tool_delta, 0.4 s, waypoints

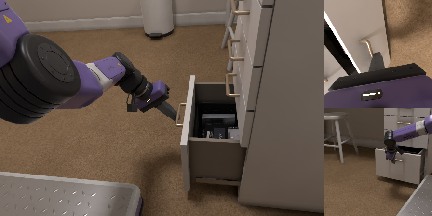R -10 525 613, 58 81 8, -81 57 14, 0. Camera 731, -7 62 78, 99 11 0

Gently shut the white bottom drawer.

R505457527501500500501
